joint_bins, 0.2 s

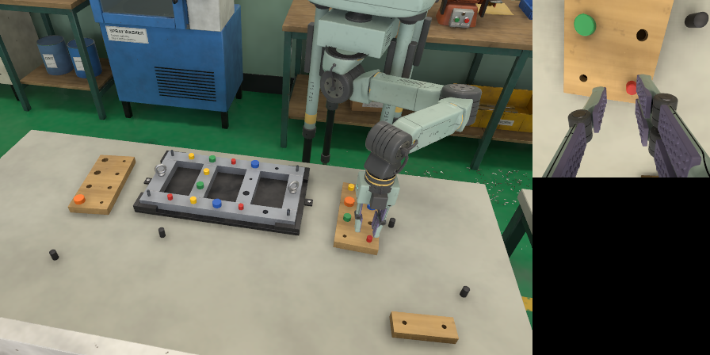R joints -79 99 79 100 78 99 134, 670 234 73, 0 -1 -100, -39 92 -1, 30. Torso joints 572. Base. Camera 1380 324 806, -67 -34 -66, -46 89 1

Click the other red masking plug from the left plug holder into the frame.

125 126 130 127 130 127 133 63 128 128 128 128
